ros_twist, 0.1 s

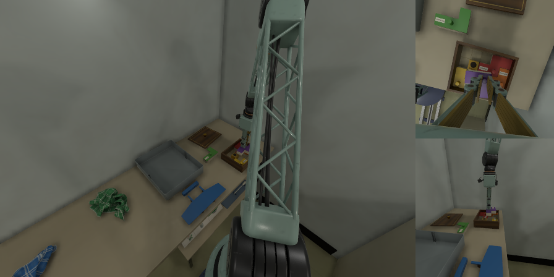R 454 -617 911, 2 -2 -100, 14 -99 2, 14. Base. Camera 40 151 1662, 54 -54 -64, -70 -71 0

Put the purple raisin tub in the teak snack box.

twist: {linear: {x: -0.041, y: 0.023, z: -0.017}, angular: {x: 0.02, y: 0.02, z: -0.28}}
gripper: {position: 0.000}
cmd_vel: {linear: {x: 0.000, y: 0.000}, angular: {z: 0.00}}
